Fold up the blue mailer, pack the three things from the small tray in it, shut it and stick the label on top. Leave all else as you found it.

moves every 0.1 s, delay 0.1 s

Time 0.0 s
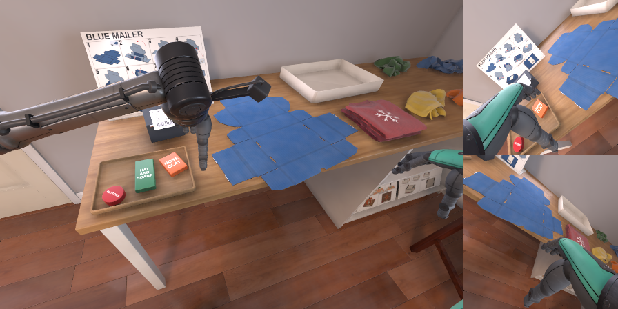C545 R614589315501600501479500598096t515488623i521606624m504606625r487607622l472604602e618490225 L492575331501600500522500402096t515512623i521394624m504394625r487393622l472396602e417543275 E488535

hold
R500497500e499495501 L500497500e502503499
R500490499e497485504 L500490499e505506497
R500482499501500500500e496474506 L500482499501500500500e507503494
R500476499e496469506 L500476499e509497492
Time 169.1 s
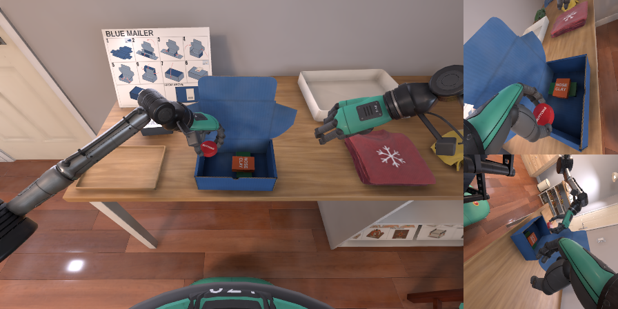C552 R571595337494591541401501484036t515521624i524572625m506572625r490540566l479539560e625563248 L494617345499600499426499433044t515483624i524426625m506422625r490457556l478458551e415581272 E500549

L510542503
L501543502
L498538501
L498531500
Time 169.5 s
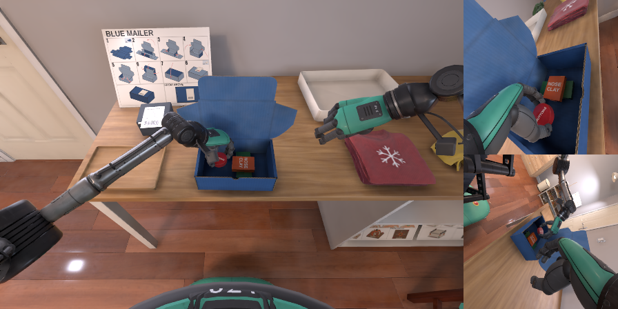C552 R571595337494591541401501484036t515521624i524572625m506572625r490540566l479539560e626563248 L497635346499600500426499433044t515483624i524426625m506422625r490457556l478458551e420585270 E500549

L499523500
L499516500
L499508500
L499503500
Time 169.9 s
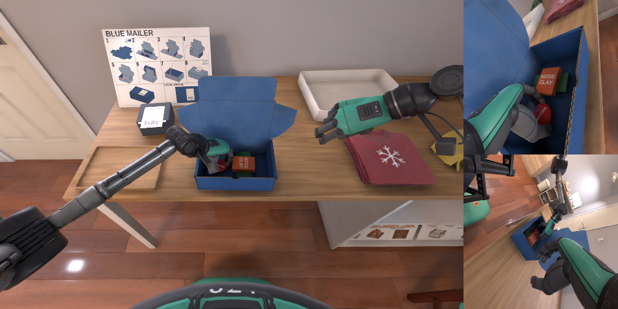C552 R571595337494591541401501484036t515521624i524572625m506572625r490540566l479539560e626563248 L497642347499600500426500433044t516483624i524426625m506423625r490457556l478458551e421587269 E500549

hold
hold
L500500500
hold
hold
hold
L500500500
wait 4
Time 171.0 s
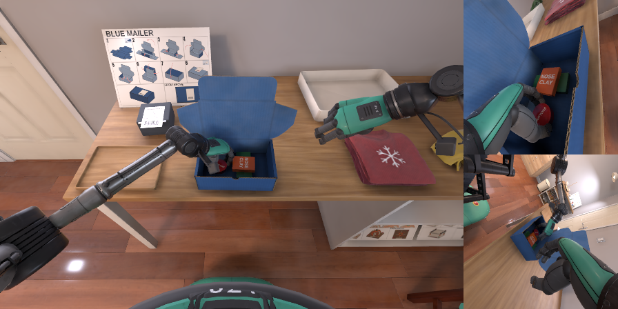C552 R571595337494591541401501484036t515521624i524572625m506572625r490540566l479539560e626563248 L497641347499600500426500433046t515485624i524425625m506422625r490457556l478458551e421587269 E500549

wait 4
Lt500493499i499503499m500504499
Lt500499500i500501500m500501500
Lt500501500i500499500m500499500
Lt500501500i500498500m500498500
Lt500502500i500497500m500497500
Lt500502500i500497500m500497500
Lt500506500i500491500m500495500r500501502l500501501
Lt500504500i500490500r500502506l500500503
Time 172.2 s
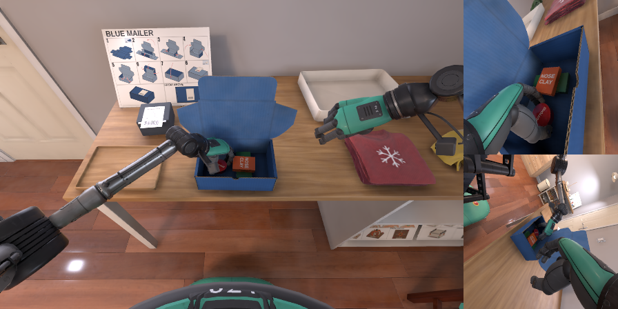C552 R571595337494591541401501484036t515521624i524572625m506572625r490540566l479539560e626563248 L497642347499600500426500433051t515487624i524423625m506419625r490457556l478458551e421587269 E500549

Li500493500m500498500r500502504l500501504
Li500499500r500502507l501502506
hold
Lr500501505
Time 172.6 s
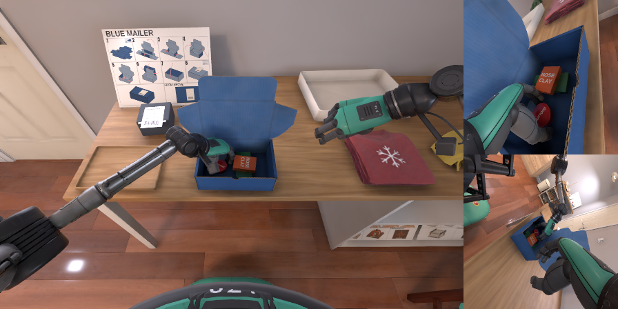C552 R571595337494591541401501484036t515521624i524572625m506572625r490540566l479539560e626563248 L497642347499600500426500433060t515490624i524415625m506416625r490459562l478460556e421587269 E500549

Ll500500502
hold
hold
L499481499500502500500t500499500
L498462499500504500500t500490500i499504500m500504499r500500499
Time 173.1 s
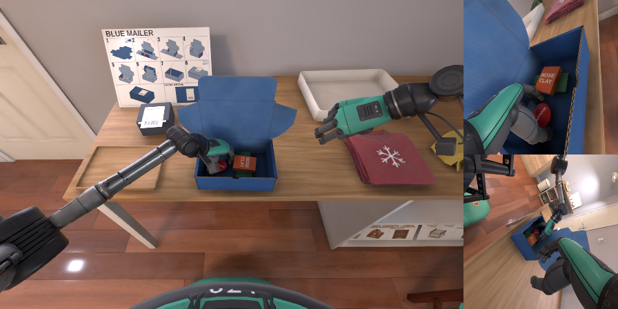C552 R571595337494591541401501484036t515521624i524572625m506572625r490540566l479539560e626563248 L497641346499600500426499433060t515490624i524416625m506416625r490460566l478461559e420586269 E500549

L497452499500505499500t500497500i500502500m500502500r499500500
L495452498500507499500t500493500i500504500m500504500r499500500
L485455497501512500500t500502500i500501500m500501500r500500501
L472462496502519501500i500501500m500501500
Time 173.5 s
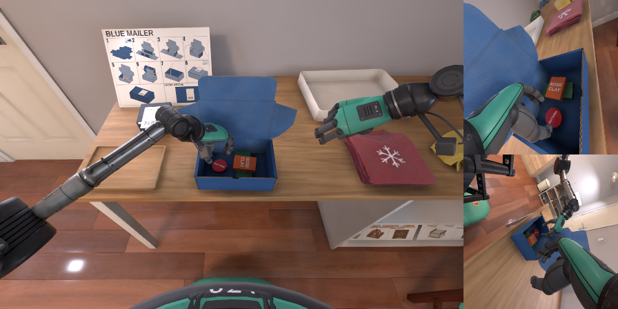C552 R571595337494591541401501484036t515521624i524572625m506572625r490540566l479539560e626563248 L495621346500600501420501441050t515484624i524419625m506419625r489460566l478461559e414580272 E500549

L462475495504524502500
L455486494505526502500
L453490494506527502500
L452490494507526502500
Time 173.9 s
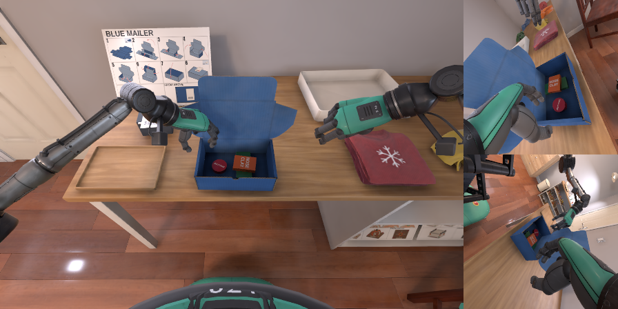C552 R571595337494591541401501484036t515521624i524572625m506572625r490540566l479539560e626563248 L478611344499600509404501472052t515486624i524419625m506420625r490460566l478461559e403573268 E500549

L453485495510525501500
L453479496514523501500
L454474496517520500500
L459472497518517499500
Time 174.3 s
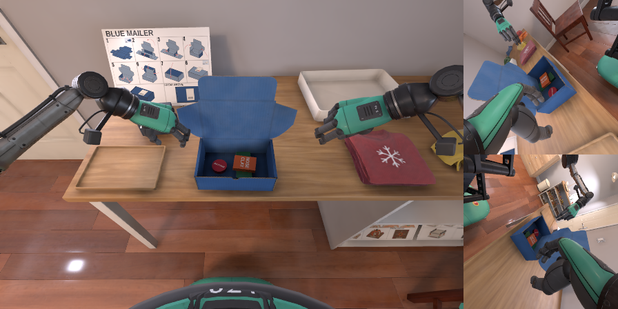C552 R571595337494591541401501484036t515521624i524572625m506572625r490540566l479539560e626563248 L458603342503596527400501508052t515487624i524419625m506420625r490460566l478461559e392565260 E500549

L474481499512510499500
L491493500505503500500
hold
hold
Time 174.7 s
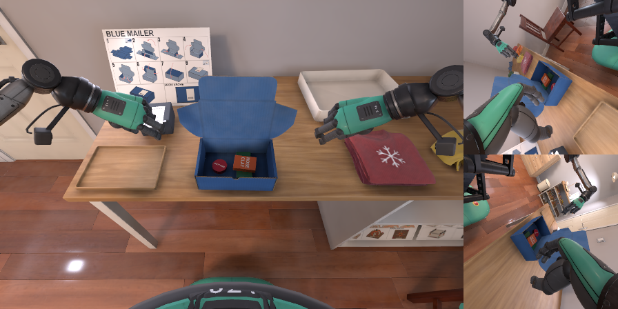C552 R571595337494591541401501484036t515521624i524572625m506572625r490540566l479539560e626563248 L450596342508591540402500520052t515487624i524419625m506420625r490460566l478461559e389562256 E500549

R492497516502490502500 L508497519501512498500t500497500i500503500m500503500
R483494531504481504500 L517492536504523496500t500495500i500505500m500505500
R479494539504478504500 L523491545505528495500i500505500
R480494540504478504500 L523492545505527495500t500496500i500505500m500505500
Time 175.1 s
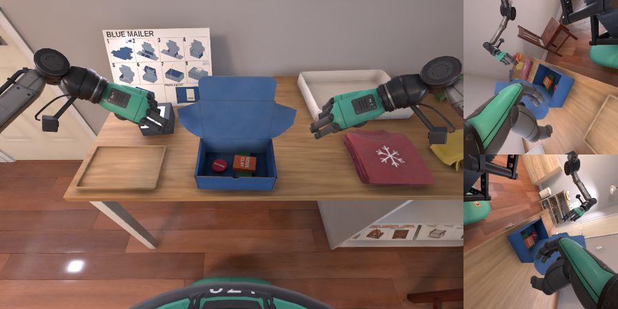C552 R566594346483589542406498467036t515521624i524572625m506572625r490540566l479539560e616569263 L455594352521589541409503541046t515484624i524423625m506423625r490460566l478461559e401566272 E500549

R480492538505477504500 L523495539504525496500t499500500i500501500m500501500
R479493534505478503500 L522499530504520497500t500492499i500504499m500504499r500500499
R480499525504484502500 L519507516503512498500t500499500i500502500m500501500r500500499
R482507516502490501500 L515515504t500494499i500504499m500503499
